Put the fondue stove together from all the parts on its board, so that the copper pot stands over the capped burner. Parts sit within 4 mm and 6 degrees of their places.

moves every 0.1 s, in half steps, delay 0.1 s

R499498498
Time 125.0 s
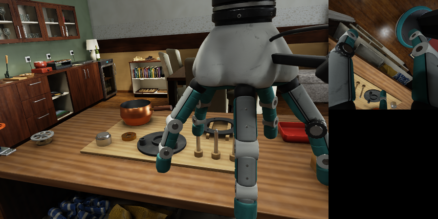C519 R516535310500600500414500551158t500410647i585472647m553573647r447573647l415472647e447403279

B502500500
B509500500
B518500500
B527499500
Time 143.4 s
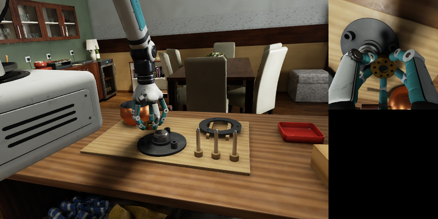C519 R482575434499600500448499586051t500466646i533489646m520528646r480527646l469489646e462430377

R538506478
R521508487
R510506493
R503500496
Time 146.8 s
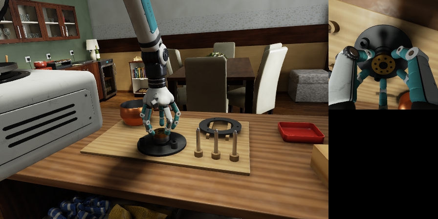C519 R488574432500600500448500586070t500456647i541487647m525535647r474535647l459487647e465429375

R511418490
R521432480t500502500i498501500m499498500r501498500l502501500
R535456471500500500500m498497499r502498499
R546480461t500506499i492502498m495493498r505493498l508502498
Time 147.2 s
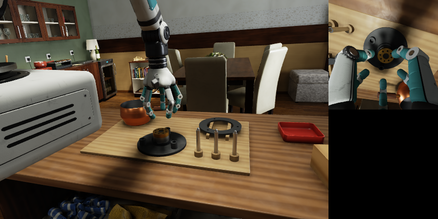C519 R492560428500600500448500586068t500458647i540487647m525534647r475534647l460487647e465420367

R551494459t500502500i498501500m498498500r502498500l502501500
R551498459t500505500i496501500m498497500r502497500l504501500
R550502457t500504500i497501501m498498501r502498501l503501501
R550502457t500505500m498497500r502497500
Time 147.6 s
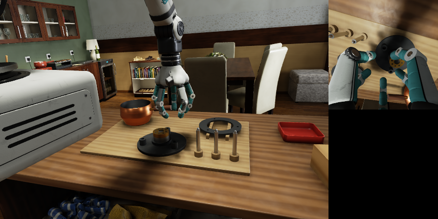C519 R502559420500600500448500586058t500463646i535489646m521530646r478530646l465489646e470418363

R550500457t500505500i496501500m498497500r502497500l504501500
R550502457t500504500i495501500m497496500r503496500l505501500
R547506461t500504500i495501500l505501500
R543510465t500504500i496502500m498496500r502497500l505502500
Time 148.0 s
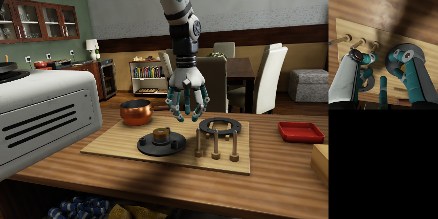C519 R513560411500600500448500586048t500468646i530490647m519526646r481526646l470490647e475418359

R529516474t500504500i495502500m497496500r502497500l505502500
R516520483t500504500i495502500m497496500r502497500l505502500
R507512492t500504500r502497500
R503502496r503496500
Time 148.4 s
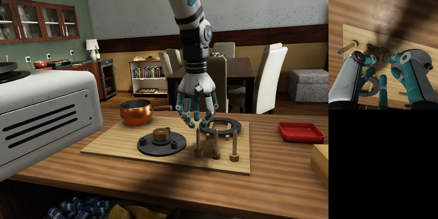C519 R518564408500600500448500586038t500473646i525492647m516521646r483523646l475492647e479420359

Rt500503499i495501498m497496498r503496498l505502498
Rt500501500i499500500m499499500r500499500l501500500
R499500498t500502500i499500500m499499500r501498500l501500500
R499512498t500501500i499501500r500500501l501500500
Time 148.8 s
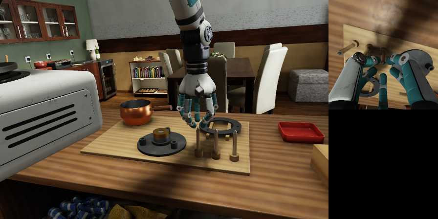C519 R518564408500600500448500586033t500476646i523492646m514520646r485520646l478493646e479420359

R499526498t500506497i491503496m495493496r505493496l509503496
R499538498t500501500i499501500m499499500r501499500l501501500
R499542498t500501500i498501499m499498499r502498499l502501499
R499538498t500506498i492502496m495493496r505493496l508503496
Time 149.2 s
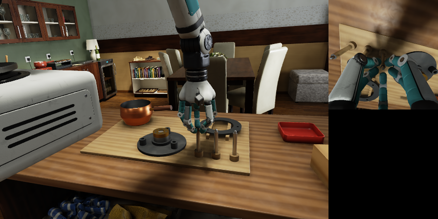C519 R517572408500600500448500586026t500478645i519494645m512517645r487517645l481494645e481425362

R499526498t500500501i500500502m500501502r500501502l499500502
R499512498t500501502i501500503m500500503r500500503l500500503
Rt500500502i501500503l499499503
Rt500504501i497501501m498497501r502497501l503501501
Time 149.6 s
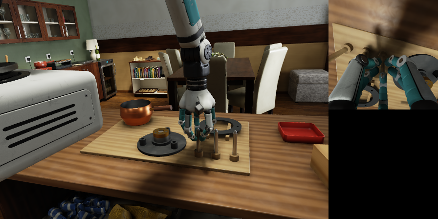C519 R517576408500600500448500586023t500481647i518494647m511516647r488516647l483495647e482427364

Rt500505500i495501500m497496500r503496500l505501500
Rt500505500i495501500m497495500r503495500l505502500
Rt500505500i495502500m497495500r503495500l505502500
Rt500505500i495502500m497495500r504495500l505502500
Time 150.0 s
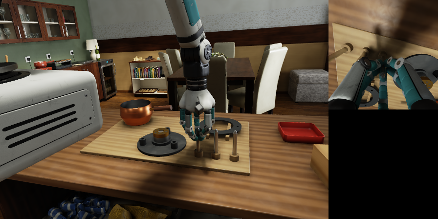C519 R517576408500600500448500586011t500487647i513496647m508511647r491511647l488496647e482427364

Rt500505499i494502499m496495499r504495499l502500499
Rt500503498i496501497m497496497r503496497l505501497
Rt500509495i487504492m492489492r508489492l513504492
Rt500514491i480507486m488483486r512483486l521507486
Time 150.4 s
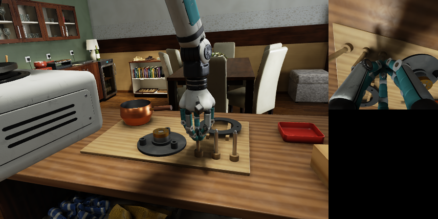C519 R517576408500600500448500586008t500488647i511496647m507510647r493509647l489496647e482427364

R501496497t500517490i477508484m486480484r514481484l524508484
R501482497t500516490
R501466497m486481484l522507484
R499450498i478507484
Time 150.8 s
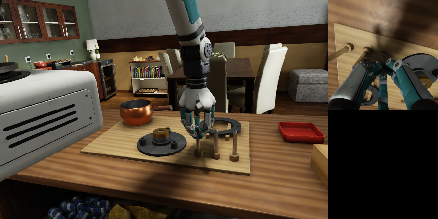C519 R517572408500600500448500586006t500490646i510497647m507509647r493509647l490497647e481425363

R497442499
R488444504
R475454508
R451474518
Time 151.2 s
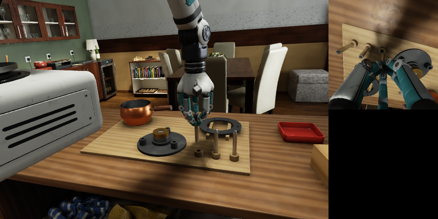C519 R515561409500600500448500586006t500490646i510497647m507509647r493509647l490497647e476418359

R429490529
R410498539
R396500543
R393500545
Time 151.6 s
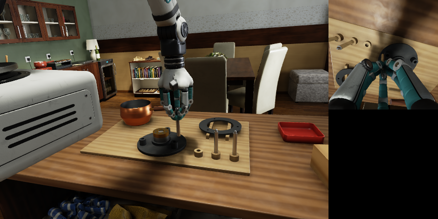C519 R496560417500600500448500586006t500490646i510497647m507509647r493509647l490497647e467417362

R395500541
R407500538
R420500531
R442504522
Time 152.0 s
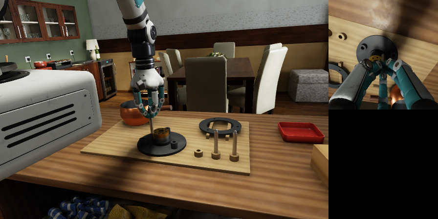C519 R476561426501600500448500586006t500490646i510497647m507509647r493509647l490497647e457417367

R464510513
R483518506
R493522504
R497514499
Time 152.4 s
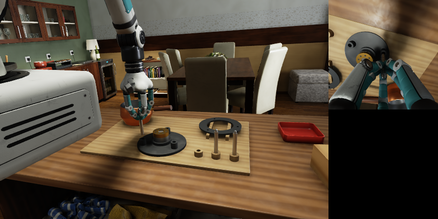C519 R471565428500600500448500586006t500490646i510497647m507509647r493509647l490497647e455419370

R500504496m487480483
hold
hold
hold
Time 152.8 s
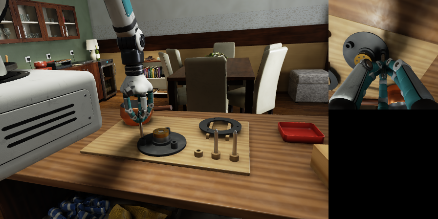C519 R471566428500600500448500586006t500489646i510497647m507509647r493509647l490497647e455420371

R501500497
R501502497
R501504497
R501506497
R501508497
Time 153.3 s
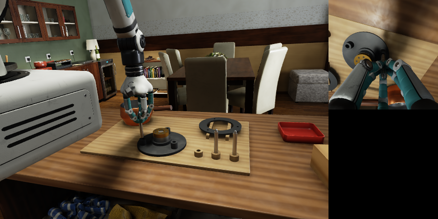C519 R471567428500600500448500586006t500489646i510497647m507509647r493509647l490497647e455421372

R501508497
R501506497
R501506497
R501506497
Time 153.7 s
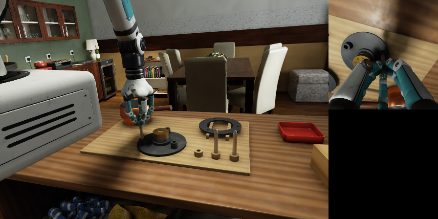C519 R471569428500600500448500586006t500489646i510497647m507509647r493509647l490497647e456422373

R501508497
R501508497
R501508497
R501506497
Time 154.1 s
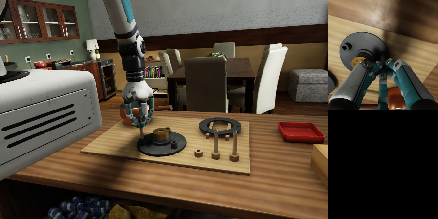C519 R471571428500600500448500586006t500489646i510497647m507509647r493509647l490497647e456423374

R501506497
R501506497
R501506497
R501504497
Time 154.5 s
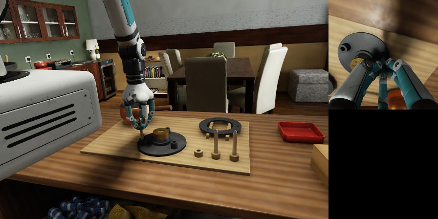C519 R471573428500600500448500586006t500489646i510497647m507509647r493509647l490497647e456424375

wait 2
Rt500508495i488504493m493490493r508491493l511504493
Rt500501500i499500500m500499500r500499500l501500500
Rt500499500i501500500m500501500r500501500l499500500
hold
Rt500499499i500500499m500500499r500500499l500500499
Ri501500499m501500499r499500499l499500499
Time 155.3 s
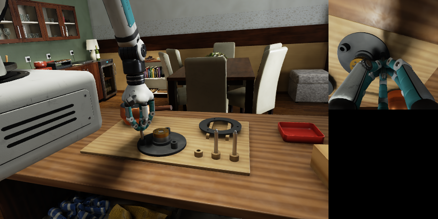C519 R471573428500600500448500586010t500487647i512496647m508511647r492511647l488496647e456425375

Rt500495499i504498499m503503499r497504499l496498499
Rt500493500i506498500m504505500r496505500l493498500
Rt500495500m503504500r497504500l495498500
Ri503499500m501502500r499502500
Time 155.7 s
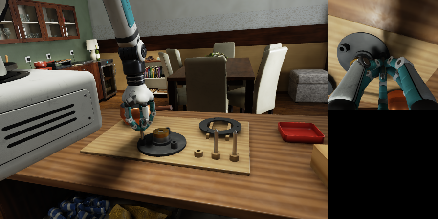C519 R471573428500600500448500586019t500482646i516495646m511514646r489514646l483495646e456425375

R501488497t500497500i503499500m501503500r499503500l497499500
R501472497i503499500m502503500r498503500l497499500
R503452496t500497500i504499500m502503500r498503500l497499500
R508436494t500497500m502503500r498503500l497499500
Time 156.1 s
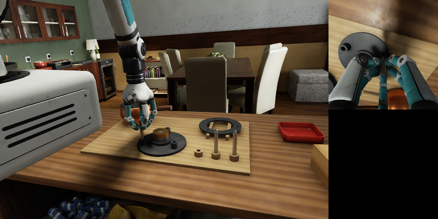C519 R471570428500600500448500586026t500479646i520493646m512517646r488517646l480494646e456421372

R524440486t500497500i503499500m502503500r498503500l497499500
R547458478
R571480469
R592494460
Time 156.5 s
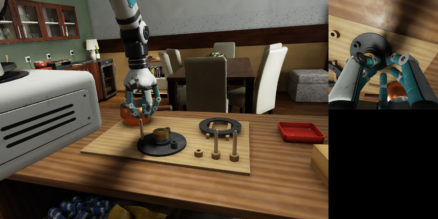C519 R478559425500600500448500586033t500476646i523492646m514520646r486520646l477493646e459416365

R605500454
R610500451
R610500451
R608502452
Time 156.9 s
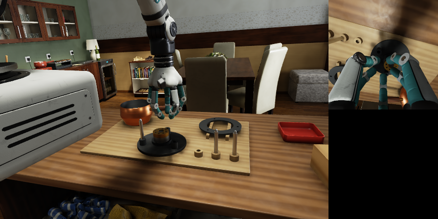C519 R500559416499600500448499586034t500475646i523492646m515520646r485520646l477492646e470417361

R605502454
R598502455
R584502462
R563506470
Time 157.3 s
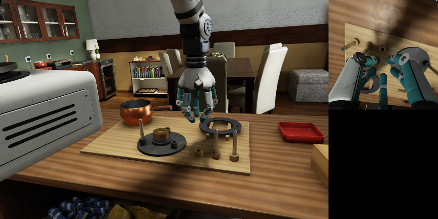C519 R522560406499600500448499586034t500475646i523492646m515520646r485520646l477492646e481419356

R542512481
R526518489
R510518493
R503508496
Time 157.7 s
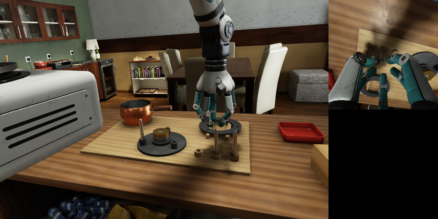C519 R530564403500600500448500586034t500475646i523492646m515520646r485520646l477492646e485423356

hold
hold
hold
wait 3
R499512498t500502500i498501500m498498500r501498500l502501500
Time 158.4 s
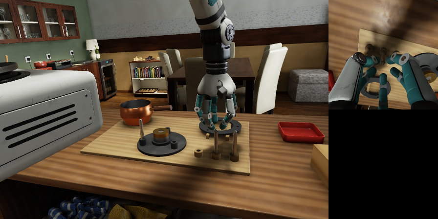C519 R531564403500600500448500586034t500475646i523492646m515520646r485520646l477492646e485423356

R498526501t500503499i495502498m497496498r503496498l505501498
R498538501t500500501i499500500m500499500r500500501l501500500
R500542500t500501500i499500500m499499500r501499500l501500500
R498538496t500506497i492503496m495493496r505493496l508503496
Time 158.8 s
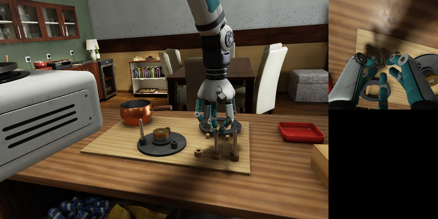C519 R530571403500600500448500586029t500477646i521493646m513518646r487519646l479493646e488427359

R499526498t500501500i500500501m500500501r500499500l499500501
R499512498t500502499i498501499m499498499r502498499l502501499
Rt500505498i493502497m496495497r504494497l506502497
Rt500498501i503499501m502502501r499502501l498499501
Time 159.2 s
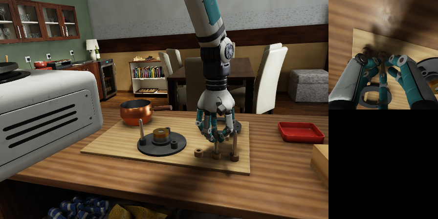C519 R530576403500600500448500586023t500480645i518494645m511515645r489515645l482494645e489430361

Rt500497502i503499502m502503502r498503502
Rt500500502i501500503m501501503r499502503l498499503
Rt500503501r501499502
Rt500504501i496501501m498497501r502497501l503501501
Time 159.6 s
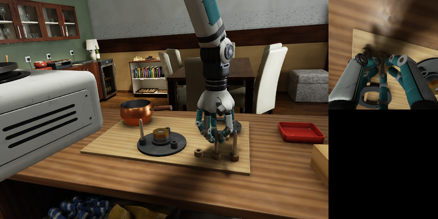C519 R530576403500600500448500586023t500480646i518494646m512516646r489516646l481494646e489430361

Rt500505500i495501500m497496500r503496500l504502500
Rt500505500i495502500m497496500r503495500l505502500
Rt500506500i494502500m497496500r503495500l505502500
Rt500505500i494502500m497496500r503495500l505501500
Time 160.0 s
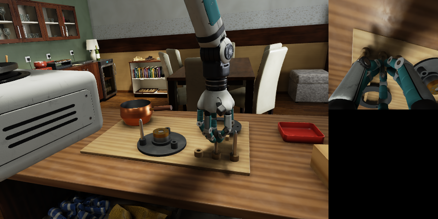C519 R530576403500600500448500586012t500486647i513496647m509512647r492512647l486495647e489430361

Rt500502500i494502500m497495500r501498500l505502500
Rt500502499i497501498m499498499r502497498l502500499
Rt500508495i489503493m494492494r507490493l510503494
Rt500514492i481506487m489485488r512484488l518506488
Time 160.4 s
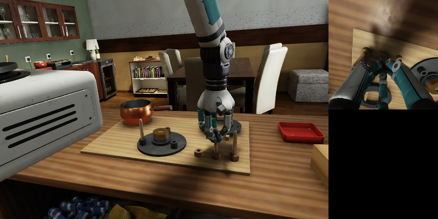C519 R530575403500600500448500586009t500488648i511497648m507510648r492510648l487496648e489430361

R500496500t500518489i476508482m486481484r515480483l523507484
R499482498
R499466498t500516490i477507483
R501452497
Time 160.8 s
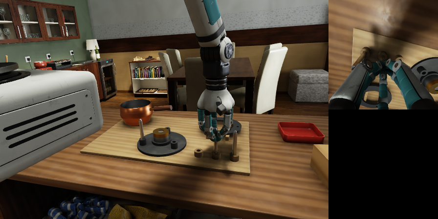C519 R530573403500600500448500586006t500490646i510497647m506509647r493510647l489497647e488428360

R499444498
R489446501
R478454509
R456470520
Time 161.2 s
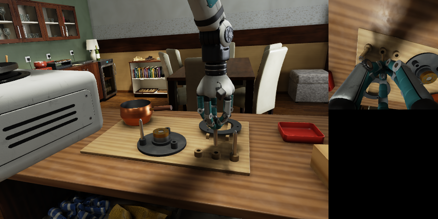C519 R529563404500600500448500586006t500490646i509497647m506509647r493510647l489496647e483421356

R436488528
R416498538
R407500542
R412500540
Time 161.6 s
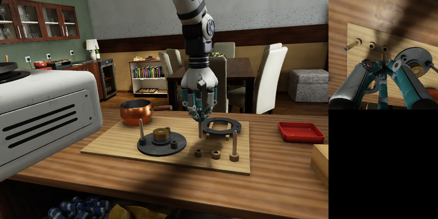C519 R514560411500600500448500586006t500490646i509497647m506509647r493509647l489496647e474418360

R425500533
R446506522
R467512514
R485518505
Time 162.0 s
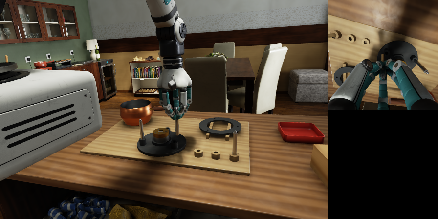C519 R500562418500600500448500586006t500490646i510497647m506509647r493509647l489496646e469419364

R494522501
R499514498
hold
R500498496
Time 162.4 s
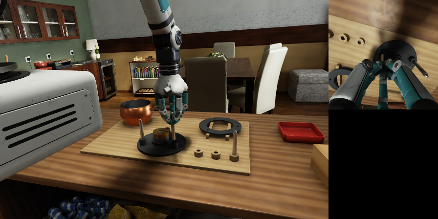C519 R498565419500600500448500586006t500490646i509497647m506509646r493509647l489496646e469420366

hold
R501498497
hold
hold
R503498496
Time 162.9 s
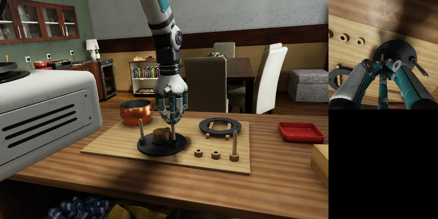C519 R498566419500600500448500586006t500490646i509497647m506509646r493509647l489496646e469420366

Ri478507484r515481484l522508484
hold
hold
hold
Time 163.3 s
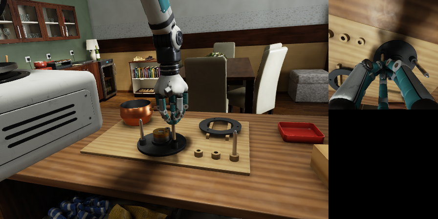C519 R499566419500600500448500586006t500490646i510497647m506509647r493510647l489497646e469420366

R499500498
R499504498
R501506497
R501508497
R501508497
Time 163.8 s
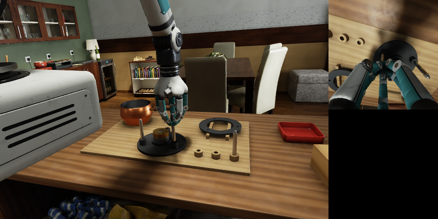C519 R498567419500600500448500586006t500490646i510497647m506509647r493510647l489497646e470422366

R501508497
R501506497
R501508497
R501508497
